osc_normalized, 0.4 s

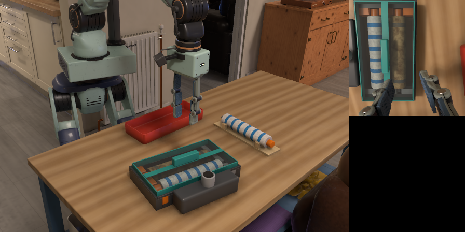R 628 108 175, -1 0 -100, -94 -35 1, 46. Base. Camera 1378 -304 611, -79 40 -46, 44 90 2

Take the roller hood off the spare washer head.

[0.339, -0.187, -0.246, 0.000, 0.000, -0.368, 0.33, 0.000, 0.000, 0.000]
